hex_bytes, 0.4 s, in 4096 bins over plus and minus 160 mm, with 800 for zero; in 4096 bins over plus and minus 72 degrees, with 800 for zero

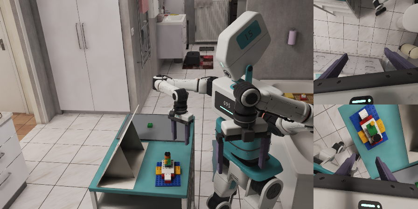R 79 857 1320, -1 100 0, -76 -1 65, 70. L 239 617 775, 0 100 0, 99 0 10, 128. Base. Camera 1016, -2 44 90, 100 6 0

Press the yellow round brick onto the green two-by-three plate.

6D87EE7F98027F97E473E800800800800800800000800800800
